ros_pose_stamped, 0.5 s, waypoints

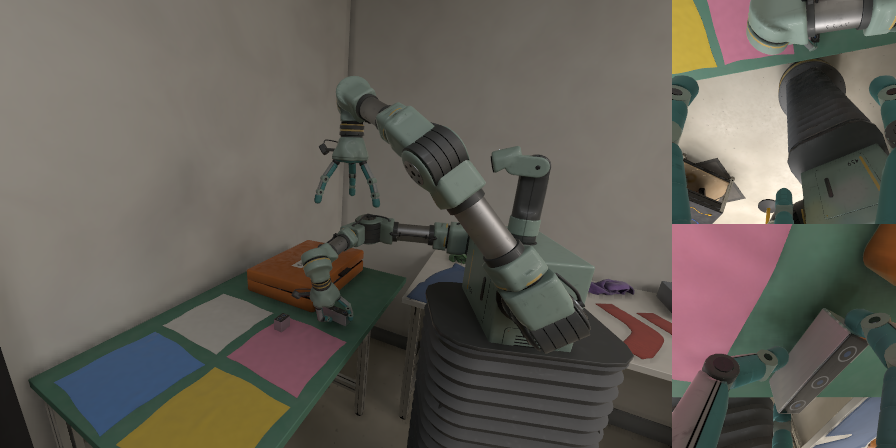R 505 -97 40, -15 -31 -94, -39 -85 34, 72, tips 0 -4 144, 56 31 148, -56 30 149. L 453 1 465, 0 0 -100, 0 -100 0, 142, tips 0 82 147, 71 -41 147, -71 -41 147. Base. Camera 366 775 622, 14 -95 -28, -99 -16 4
right_pose: {position: {x: 0.5051, y: -0.0968, z: 0.0405}, orientation: {x: 0.962, y: -0.212, z: -0.039, w: 0.168}}
right_gripper: {position: 0.0718}
right_thumb: {thumb_x: 0.0000, thumb_y: -0.0044, thumb_z: 0.1443}
right_index: {index_x: 0.0561, index_y: 0.0306, index_z: 0.1484}
right_middle: {middle_x: -0.0558, middle_y: 0.0300, middle_z: 0.1487}
left_pose: {position: {x: 0.4531, y: 0.0007, z: 0.4654}, orientation: {x: -1.000, y: 0.000, z: 0.001, w: 0.001}}
left_gripper: {position: 0.1421}
left_thumb: {thumb_x: 0.0000, thumb_y: 0.0820, thumb_z: 0.1466}
left_index: {index_x: 0.0711, index_y: -0.0410, index_z: 0.1465}
left_middle: {middle_x: -0.0711, middle_y: -0.0410, middle_z: 0.1465}
base: {forward: 0.0000, left: 0.0000, turn_left: 0.000}

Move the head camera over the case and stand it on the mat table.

right_pose: {position: {x: 0.5051, y: -0.0968, z: 0.0345}, orientation: {x: 0.962, y: -0.212, z: -0.039, w: 0.168}}
right_gripper: {position: 0.0573}
right_thumb: {thumb_x: 0.0000, thumb_y: -0.0044, thumb_z: 0.1452}
right_index: {index_x: 0.0488, index_y: 0.0283, index_z: 0.1491}
right_middle: {middle_x: -0.0486, middle_y: 0.0282, middle_z: 0.1493}
left_pose: {position: {x: 0.4532, y: 0.0001, z: 0.4653}, orientation: {x: -1.000, y: 0.000, z: 0.001, w: 0.000}}
